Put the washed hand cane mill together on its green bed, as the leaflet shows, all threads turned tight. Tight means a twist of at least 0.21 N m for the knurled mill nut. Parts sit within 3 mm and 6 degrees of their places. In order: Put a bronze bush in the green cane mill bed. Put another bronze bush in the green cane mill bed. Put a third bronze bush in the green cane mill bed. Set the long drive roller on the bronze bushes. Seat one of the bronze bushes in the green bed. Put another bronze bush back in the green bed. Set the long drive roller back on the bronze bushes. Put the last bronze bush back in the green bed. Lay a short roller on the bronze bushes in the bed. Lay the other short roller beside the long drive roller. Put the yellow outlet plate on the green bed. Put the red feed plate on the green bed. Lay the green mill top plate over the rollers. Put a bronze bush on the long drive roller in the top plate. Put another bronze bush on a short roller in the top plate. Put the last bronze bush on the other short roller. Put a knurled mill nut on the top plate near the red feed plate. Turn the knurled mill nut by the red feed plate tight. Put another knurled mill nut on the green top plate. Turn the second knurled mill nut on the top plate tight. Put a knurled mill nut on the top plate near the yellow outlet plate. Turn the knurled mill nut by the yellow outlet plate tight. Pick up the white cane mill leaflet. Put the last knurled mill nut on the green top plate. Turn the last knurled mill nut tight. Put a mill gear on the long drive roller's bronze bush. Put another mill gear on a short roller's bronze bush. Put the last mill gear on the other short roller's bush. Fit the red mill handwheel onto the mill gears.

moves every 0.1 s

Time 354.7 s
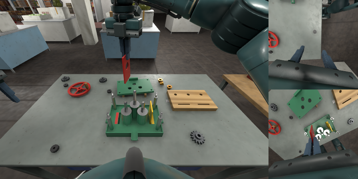C541 R490545343501600501597500474004e551508303 L405560294500600500473500404060e366537239 E500541

R467534464500480500500
R480544463499482500500
R488553468499487501500
R493557478500491501500e508522508
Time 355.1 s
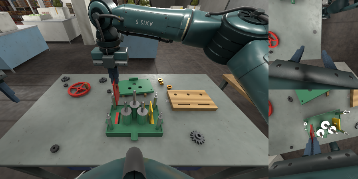C541 R481562330500600501600500496004e552516306 L405560294500600500473500404060e366537239 E500541

R497559487500495500500
R499555495
R500542499
R500529499
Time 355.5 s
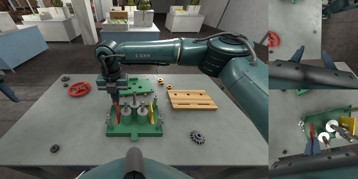C541 R480586327500600501600500501004e553526308 L405560294500600500473500404060e365537239 E500541

R501513500
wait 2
R500499500
R500500500
R500502500
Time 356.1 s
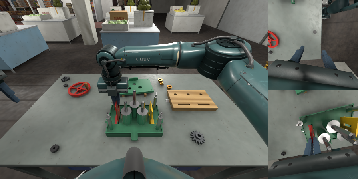C541 R480588327500600501600500500004e553528309 L405560294500600500473500404060e365537239 E500541

R500504500
R499505500
R499506500500499500500
R500506500
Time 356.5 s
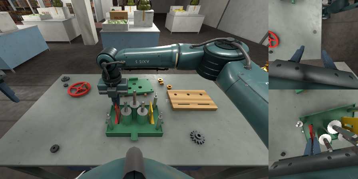C541 R480591327500600501600500501004e552529309 L405560294500600500473500404060e366537239 E500541

R500506500
R500505500
R500505500
R500505500
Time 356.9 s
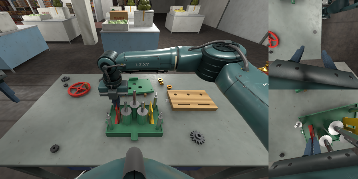C541 R480593327500600501600500501004e552530309 L405560294500600500473500404060e366537239 E500541

R500505500
R500505500
R500506500
R500506500
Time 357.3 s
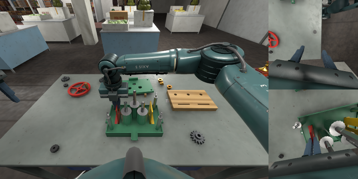C541 R480596327500600501600500501004e552531309 L405560294500600500473500404060e365537239 E500541

R500506500
R500505500500500500510
R500503500500500500509
hold
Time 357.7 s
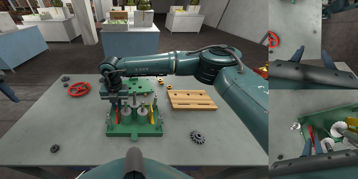C541 R480598327500600501600500501012e552533309 L405560294500600500473500404060e365537239 E500541

hold
hold
hold
R500492500
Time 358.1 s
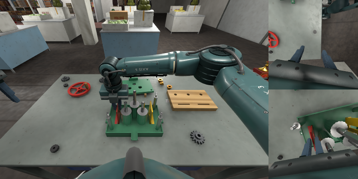C541 R480598327500600501600500501013e552533309 L405560294500600500473500404060e365537239 E500541

R500481500500500500497
R500466500
R500456500
R500451501499500500496
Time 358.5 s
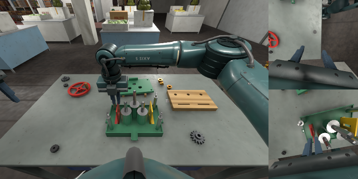C541 R480585327500600501600500501010e553526309 L405560294500600500473500404060e365537239 E500541

R500452501499500500490
R500463500
R500477500
R500489500
